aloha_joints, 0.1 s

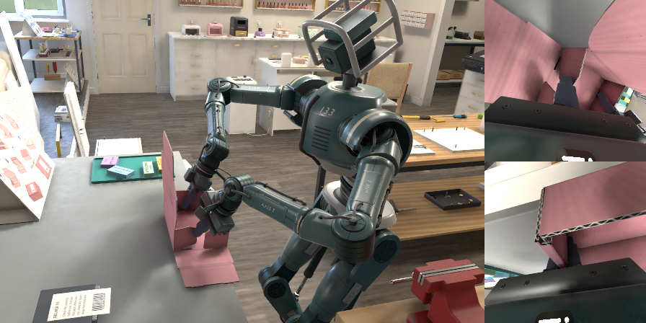R joints 92 29 -113 108 52 -66 -87, 502 -92 29, 50 1 -87, 0 100 1, 9. L joints 61 50 -72 112 62 -58 81, 499 122 58, 41 -41 -82, 22 -83 52, 0. Torso joints 387. Base. Camera 684 1080 688, -28 -88 -39, -96 28 5
[1.060, 0.865, -1.254, 1.947, 1.075, -1.016, 1.408, 0.00, 1.599, 0.508, -1.974, 1.885, 0.908, -1.151, -1.525, 0.09, 0.387, 0.000, 0.000, 0.000]

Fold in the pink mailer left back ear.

[1.123, 0.744, -1.314, 1.910, 0.952, -1.118, 1.351, 0.00, 1.594, 0.506, -1.976, 1.884, 0.896, -1.153, -1.510, 0.08, 0.386, 0.000, 0.000, 0.000]
